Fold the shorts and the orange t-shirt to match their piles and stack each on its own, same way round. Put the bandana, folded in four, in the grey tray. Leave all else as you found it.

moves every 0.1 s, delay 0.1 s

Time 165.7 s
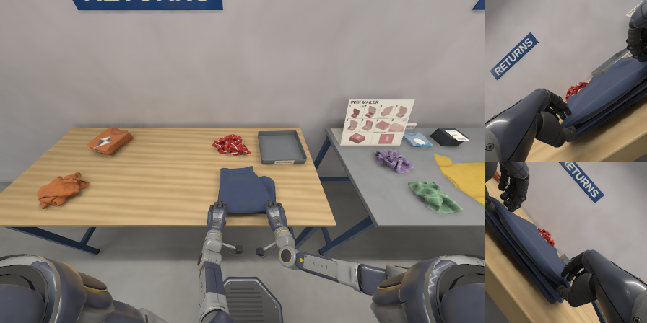C549 R535684334502575566471437572017t515533624i521565626m504564625r488560622l472562609e601618254 L481684333502575566495566425022t515472624i521435626m504435625r487435621l472432609e497616221 E500549

B463501500
B478501500
hold
hold
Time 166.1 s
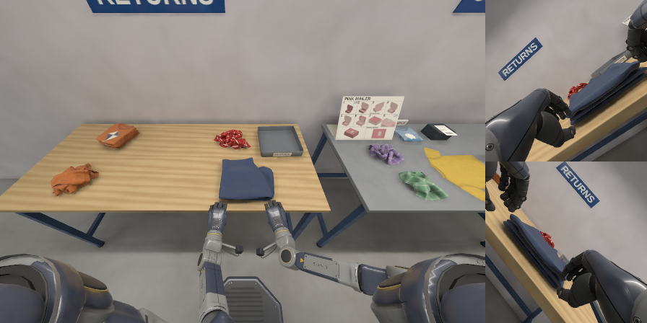C548 R535683338502573568471436571020t515530625i521564626m504565626r488565622l472567609e601619262 L481682337503574568495568426022t515472624i521435626m504435625r487435621l472432609e497616230 E500549

hold
R499500499
hold
hold
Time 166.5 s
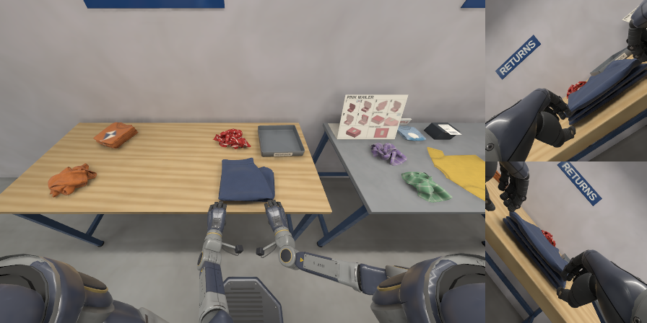C549 R535684335502575566471437572020t515530625i521564626m504565626r488565622l472567609e601618255 L481684334502575566495566425022t515472624i521435626m504435625r487435621l472432609e497616223 E500549

hold
hold
hold
hold
